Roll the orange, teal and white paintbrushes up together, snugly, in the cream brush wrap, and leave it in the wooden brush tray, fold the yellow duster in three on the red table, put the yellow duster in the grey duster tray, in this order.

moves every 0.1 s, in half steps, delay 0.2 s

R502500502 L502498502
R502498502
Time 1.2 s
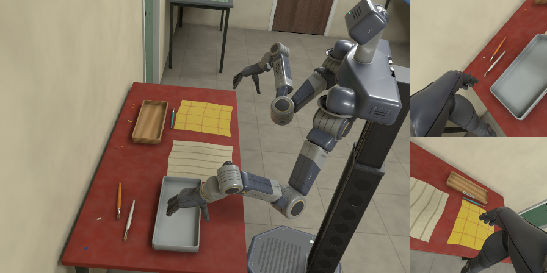C537 R568708631500600500405500532096t515488623i521606624m504606625r487607622l472604602e595689558 L508726451500600500595500468096t515512623i521394624m504394625r487393622l472396602e590718463

R503496503
R499492506502500502500
R498486509505502503500e500504508
R497480513505502503500e497508513
R495476515505504503500e493506516
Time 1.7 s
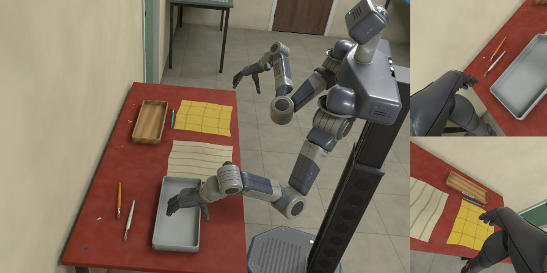C537 R567707632500600501405500532096t515488623i521606624m504606625r487607622l472604602e595689559 L508726451500600500595500468096t515512623i521394624m504394625r487393622l472396602e590718463

R494472518507504503500e492506518
R492466520509504502500e493508522
R493460524511504504500e492510526
R495458524513504503500e492510528
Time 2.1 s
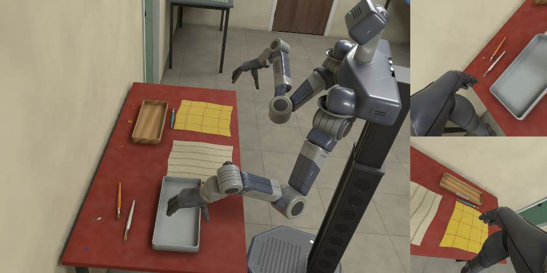C537 R566702635498600505406496534096t515488623i521606624m504606625r487607622l472604602e593690562 L508726451500600500595500468096t515512623i521394624m504394625r487393622l472396602e590719463

R495456522515506503500e494512528
R493450522515508503500e493512534
R493448522517506502500e492512539
R495448522517506502500e493514541
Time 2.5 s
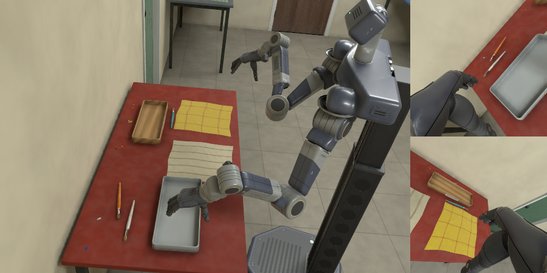C537 R564694639497599514407492536096t515488623i521606624m504606625r487607622l472604602e592693568 L508726451500600500595500468096t515512623i521394624m504394625r487393622l472396602e590718463

R496448517519508502500e496516544
R495446515520510500500e496514546
R497448513520510500500e497514550
R498452511520510500500e499514551
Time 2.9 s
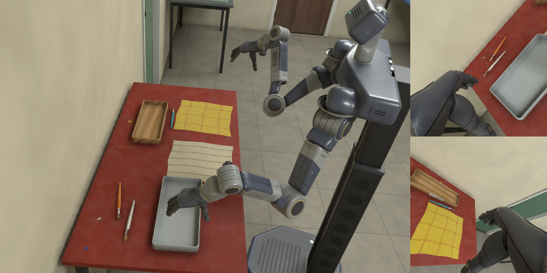C537 R562681645497596529410485540096t515488623i521606624m504606625r487607622l472604602e590695578 L508726451500600500595500468096t515512623i521394624m504394625r487393622l472396602e590718463

R497454507522510499500e502514553
R494456501523510501500e504514554
R490462494521510503500e508516556
R487468487517508511500e513518557
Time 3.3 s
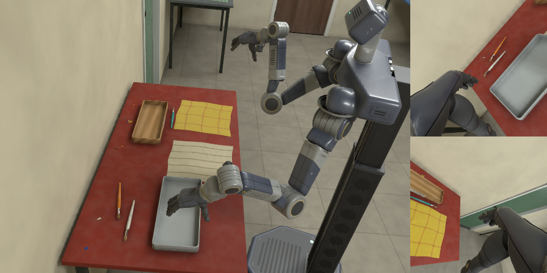C537 R560669647501589545413479544096t515488623i521606624m504606625r487607622l472604602e590698589 L508726451500600500595500468096t515512623i521394624m504394625r487393622l472396602e590718463

R480476474513504520500e517518558
R472484459506498527500e523520556
R465496444495490534500e527522557
R462508433488482538500e532520560
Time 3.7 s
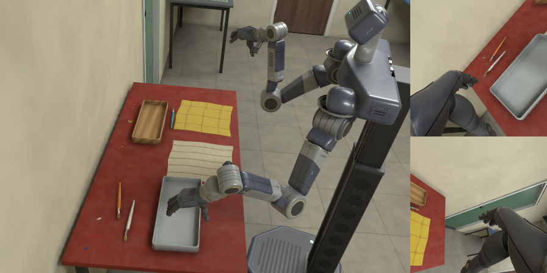C537 R556662644497582557418465546096t515488623i521606624m504606625r487607622l472604602e592702602 L508726451500600500595500468096t515512623i521394624m504394625r487393622l472396602e590718463

R465520426481474533500e537520563
R471530433477470524500e541512571
R478536456480472511500e542502577
R488538484485476497500e542496579
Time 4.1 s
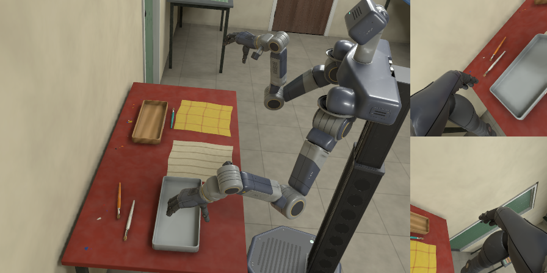C537 R547664630470582549424448540096t515488623i521606624m504606625r487607622l472604602e599707615 L508726451500600500595500468096t515512623i521394624m504394625r487393622l472396602e590718463

R494536510492480492500e544490576
R500536527497484486500e547486573
R506538534496488484500e550484567
R513540538496490482500e555484561
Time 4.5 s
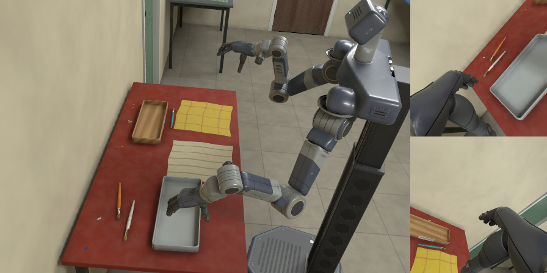C537 R542672624462586534418452531096t515488623i521606624m504606625r487607622l472604602e609706632 L508726451500600500595500468096t515512623i521394624m504394625r487393622l472396602e590719463

R519544539494492483500e557484555
R523546538492494483500e560486548
R528546535490496482500e559486542
R532544532488498482500e557484536
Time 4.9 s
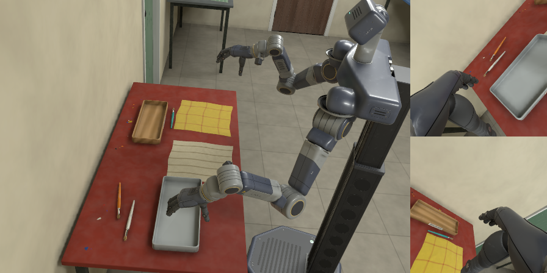C537 R545682632471591528410464525096t515488623i521606624m504606625r487607622l472604602e621703646 L508726451500600500595500468096t515512623i521394624m504394625r487393622l472396602e590718463

R533542529486498485500e558486532
R535540527486500485500e555488527
R534538525486502485500e552488521
R533536521487502487500e549488518
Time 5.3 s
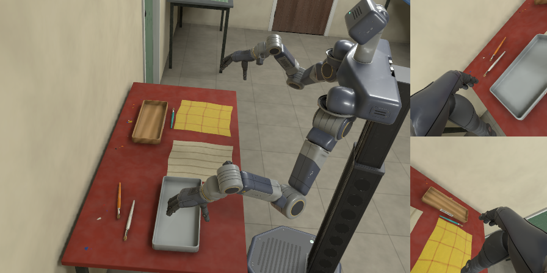C537 R551693638483597520406478526096t515488623i521606624m504606625r487607622l472604602e634700654 L508726451500600500595500468096t515512623i521394624m504394625r487393622l472396602e590718463

R533532517487502489500e546492514
R532526513488502490500e539492510
R527522512488502492500e534492507
R525518511490504494500e528494506
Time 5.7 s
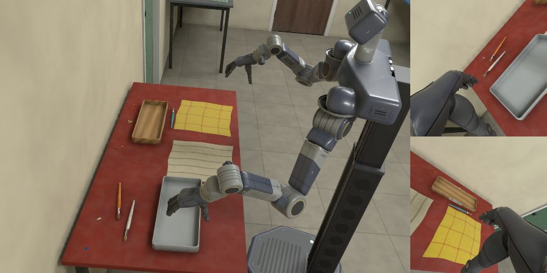C537 R559701643494599510405491529096t515488623i521606624m504606625r487607622l472604602e645697658 L508726451500600500595500468096t515512623i521394624m504394625r487393622l472396602e590718463

R520514508493502495500e521496503
R515510505493502497500e515496501
R511506502495502497500e509496502
R506502501
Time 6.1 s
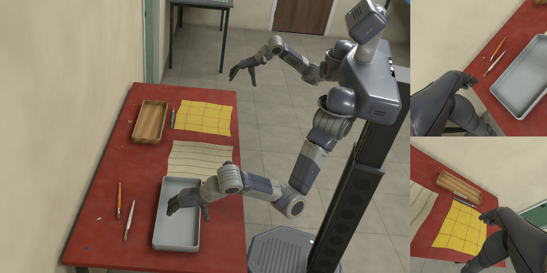C537 R564705645498600503405498531096t515488623i521606624m504606625r487607622l472604602e652696659 L508726451500600500595500468096t515512623i521394624m504394625r487393622l472396602e590719463

hold
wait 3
R504498499
hold
hold
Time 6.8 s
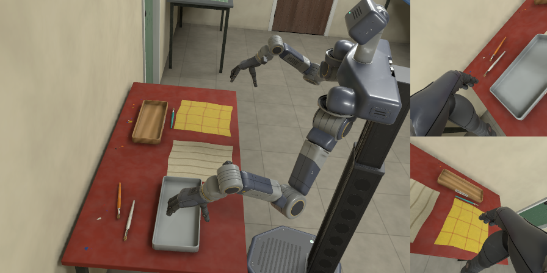C537 R565706645500600500405500532096t515488623i521606624m504606625r487607622l472604602e654696660 L508726451500600500595500468096t515512623i521394624m504394625r487393622l472396602e590718463

hold
R502504500e500506500 L502504500e500506500
R502518500e500518500 L502518500e500518500
R502532500e500532500 L502532500e500532500
R502542502e500542500 L502542500e500540502
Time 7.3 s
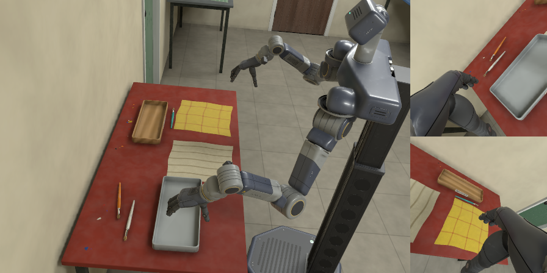C537 R566707645500600500405500532096t515488623i521606624m504606625r487607622l472604602e654696659 L508727451500600500595500468096t515512623i521394624m504394625r487393622l472396602e590719463

R502550502e503548495 L502550500e503546503
R502546500e502544498 L502546500e502544502
R502542500e500542500 L502542500e500542502
R502538500e498540500 L502538500e500540500
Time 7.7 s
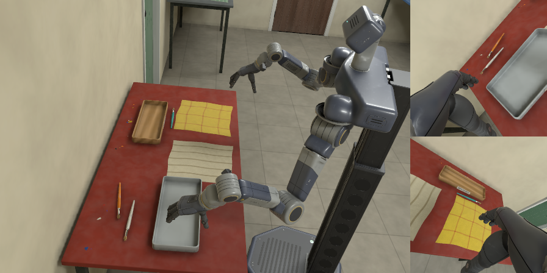C537 R566716645500600500405500532096t515488623i521606624m504606625r487607622l472604602e654705659 L508736451500600500595500468096t515512623i521394624m504394625r487393622l472396602e590727464

R502538500e498540500 L502538502e500540500
R502536500e498538500 L502536500e498540500
R502538500e498540500 L502538500e498540500
R502538500e498540500 L502536500e500540498
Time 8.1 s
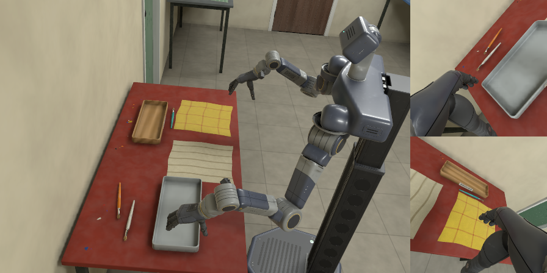C537 R566726645500600500405500532096t515488623i521606624m504606625r487607622l472604602e654714659 L508746451500600500595500468096t515512623i521394624m504394625r487393622l472396602e591737464

R502540500e500540500 L502538500e500540500
R504536499e500538500 L502536500e500540500
R504528499e497532505 L502530502e497536497
R502516500e493520506 L502516500e495526495
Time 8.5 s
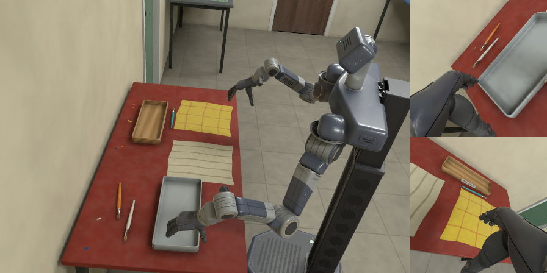C537 R565735645500600500405500532096t515488623i521606624m504606625r487607622l472604602e654723659 L508754451500600500595500468096t515512623i521394624m504394625r487393622l472396602e591745464

L502504500
hold
hold
hold
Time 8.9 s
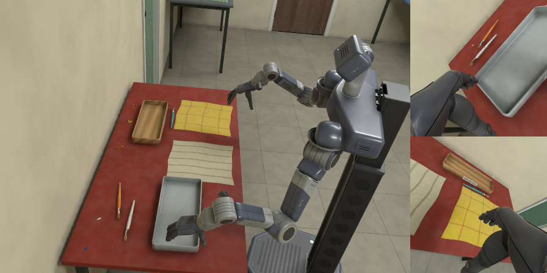C537 R566739645500600500405500532096t515488623i521606624m504606625r487607622l472604602e654728660 L508759451500600500595500468096t515512623i521394624m504394625r487393622l472396602e590751463

hold
hold
Li498500500m500512501r500507501l500501500
Li496500500m500543488r500533498l502518507
Li495500500m501558464r502561474l505549500
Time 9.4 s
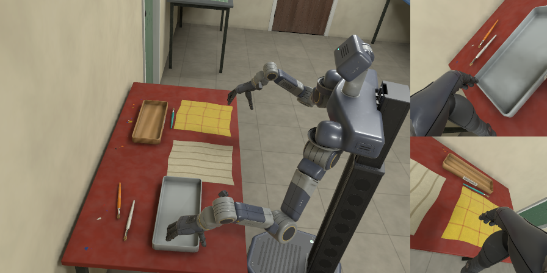C537 R566739645500600500405500532096t515488623i521606624m504606625r487607622l472604602e654728660 L508759451500600500595500468096t515512623i521394624m504394625r487393622l472396602e590751463

Lm502543455r502554453l507562474
Li498500500m502519466r504529453l505542454
Lm501504486r502506473
Lm500502493r500501491l501500481
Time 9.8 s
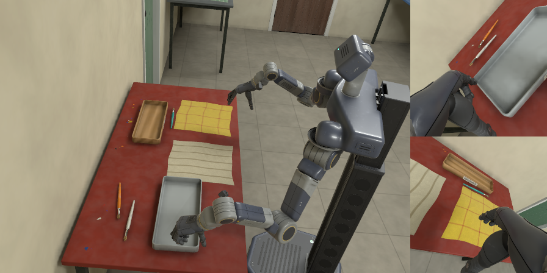C537 R566739645500600500405500532096t515488623i521606624m504606625r487607622l472604602e654728660 L508759451500600500595500468072t515512623i516396624m505454586r490458586l477457590e590751463

Lm500500496r500500495l501499493
L499500506t500493501i500507501m500500497r500500496
L492500518t500488501i500511501
L480500539500498500500t500487501i500513501
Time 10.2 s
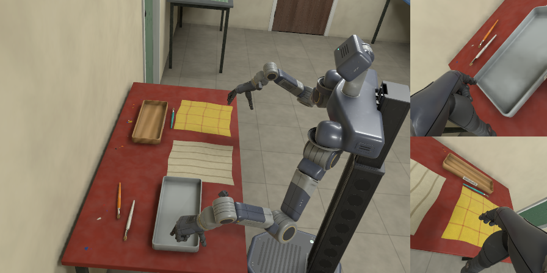C537 R566739645500600500405500532096t515488623i521606624m504606625r487607622l472604602e654728660 L508759452500600500595500468071t515512623i515395624m506457575r490460568l479461560e590751463

L469502564500494500500t500489497i500513491
L459502581500494500500t500489491i500513486
L455502590500494500500t501487483i501512484
L453504593500494502500i501510491
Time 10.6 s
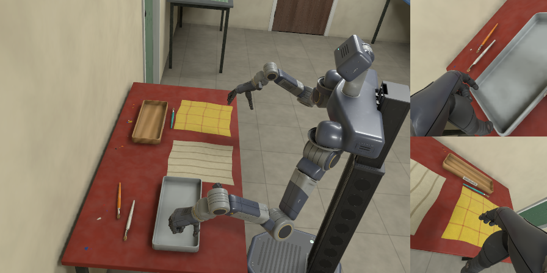C537 R566739645500600500405500532096t515488623i521606624m504606625r487607622l472604602e654728660 L502759462501600500596499471045t515495623i515415621m506456575r490460566l479460560e588751466

L453504591500494502500t501489491i501506496
L455502590500492500500t500496497i500502499
L455502592500492502500t500497499i500503500
L453504593500494502500t499501499i500502499
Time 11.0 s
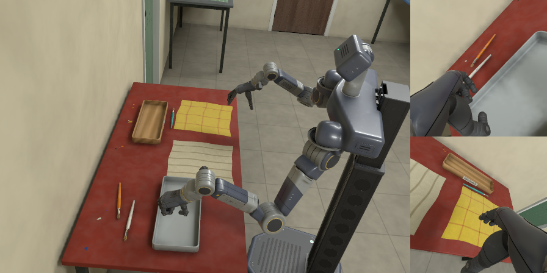C537 R566739645500600500405500532096t515488623i521606624m504606625r487607622l472604602e654728660 L491760483501600500597499475025t517481607i517426608m506456575r490460566l479460560e582750472

L453502593500494502500t500495499i501507498m500500498r500499498l500500499
L453502593500494502500t500499500i500501500m500500499r500499500l500501500
L455502590500494500500t501495499i501505499m500500498r500500499l500500499
L454502588500494500500t500501500i499498501m500500501r500500501l500500501
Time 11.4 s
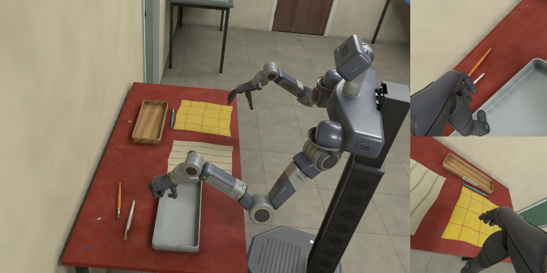C537 R566739645500600500405500532096t515488623i521606624m504606625r487607622l472604602e654728660 L481761504500600500598500481020t516479606i517431606m506456574r490460565l479460559e573747479

L456502586500494502500t500500501i500498501
L463502574500494502500t500501501e465466535
L475500551
L488500527500498502500
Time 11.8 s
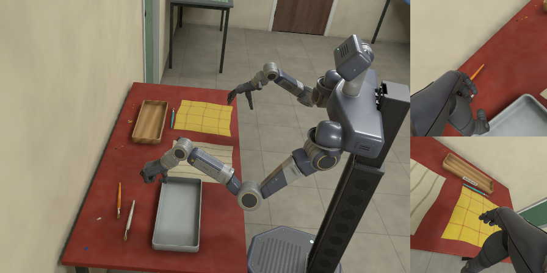C537 R566739645500600500405500532096t515488623i521606624m504606625r487607622l472604602e654728660 L470762524501600500599499485020t517478607i517429608m506456574r490460566l479461560e563740488

L496500509
hold
L502498498
hold
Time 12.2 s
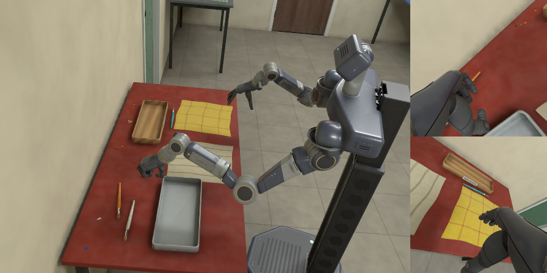C537 R566739645500600500405500532096t515488623i521606624m504606625r487607622l472604602e654728660 L467762529500600500599500487020t517478607i517429608m506456574r490460566l479461560e560736492

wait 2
L503498497
hold
L503498497
hold
L502498498
hold
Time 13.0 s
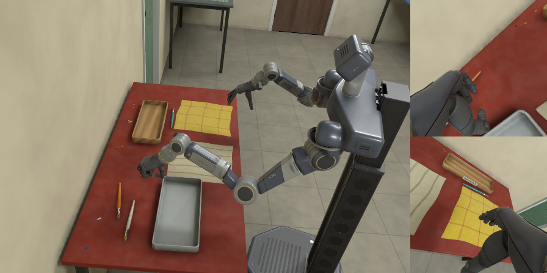C537 R566739645500600500405500532096t515488623i521606624m504606625r487607622l472604602e654728660 L468762529500600500599500487020t517478607i517429608m506456574r490460566l479461560e560736492

B505497505
B515492514
B527486524
B538481532
B545477538
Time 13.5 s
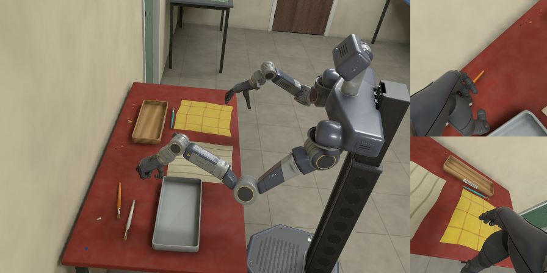C537 R562738645500600500405499530096t515488623i521606624m504606625r487607622l472604602e649728662 L466762527499600500599501489020t517478607i517429608m506456574r490460566l479461560e559736492

B549475542
B551475544
R506496497 B550476544
B545478540
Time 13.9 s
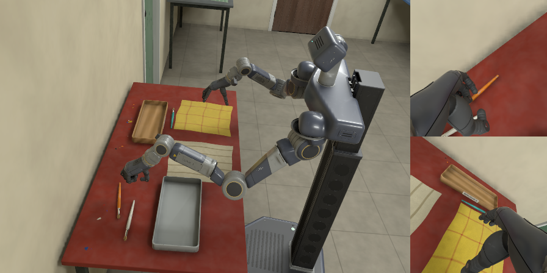C537 R530739650500600500401500517096t515488623i521606624m504606625r487607622l472604602e620728675 L451762520500600500600500501020t517478607i517429608m506456574r490460566l479461560e549736497

B538481534
B529485526
B519491517
hold
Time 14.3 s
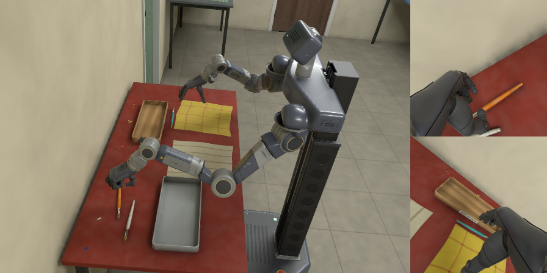C537 R502739649500600500400500505096t515488623i521606624m504606625r487607622l472604602e587728685 L439762511500600500599500513020t517478607i517429608m506456574r490460566l479461560e539736499

hold
hold
hold
hold
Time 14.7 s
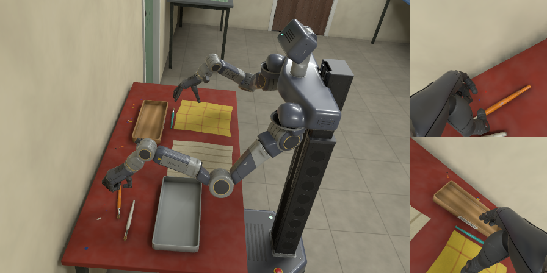C537 R498739648500600500400500503096t515488623i521606624m504606625r487607622l472604602e579728687 L437762509500600500599500515020t517478607i517429608m506456574r490460566l479461560e537736499

hold
hold
hold
hold
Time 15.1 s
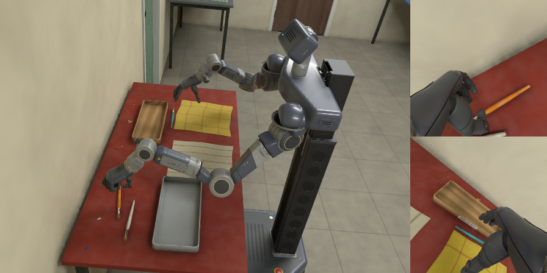C537 R498739649500600500400500504096t515488623i521606624m504606625r487607622l472604602e579728687 L437763509500600500599500515020t517478607i517429608m506456574r490460566l479461560e537736500

hold
L507504486500502500500
L514508473500504500500
L525514452500508500500
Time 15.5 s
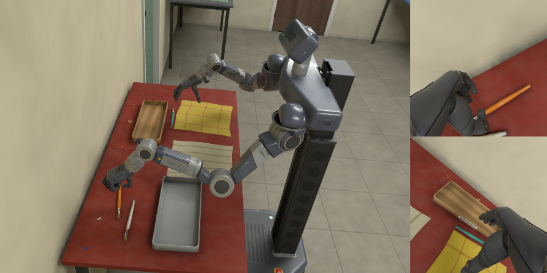C537 R499739648500600500400500504096t515488623i521606624m504606625r487607622l472604602e579728687 L437762509500600500599500515020t517478607i517429608m506456574r490460566l479461560e537736500

L536520432500512500500
L541524423500514500500
L539526420500514500500
L537528426500512500500
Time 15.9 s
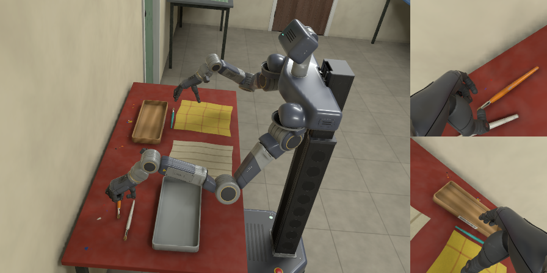C537 R498739648500600500400500503096t515488623i521606624m504606625r487607622l472604602e579728687 L443766497500600500600500508020t517478607i517429608m506456574r490460566l479461560e542740495

L532528438500510500500
L523526457500508500500
L514520477
L507510490
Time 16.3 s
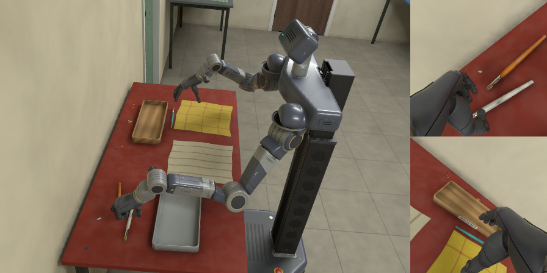C537 R498739648500600500400500503096t515488623i521606624m504606625r487607622l472604602e579728687 L450772483500600500600500500020t517478607i517429608m506456574r490460566l479461560e549744490

L502502498
hold
hold
hold
hold
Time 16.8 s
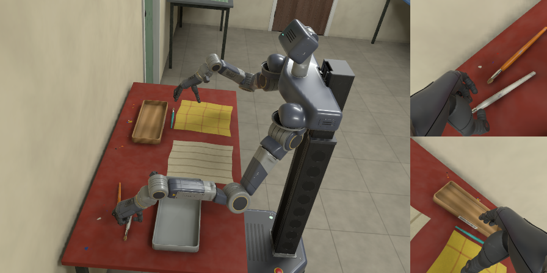C537 R498739648500600500400500504096t515488623i521606624m504606625r487607622l472604602e579728687 L451775480500600500600500498020t517478607i517429608m506456574r490460566l479461560e551745489

L502498502
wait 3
L502502500
L502506500
L502508500
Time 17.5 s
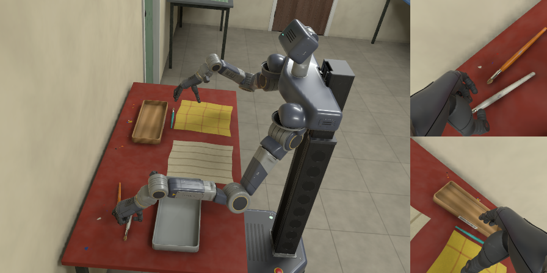C537 R498739648500600500400500503096t515488623i521606624m504606625r487607622l472604602e579728687 L451775480500600500600500498020t517478607i517429608m506456574r490460566l479461560e551745489

L502510500
L502510502
L502510502
L502510500
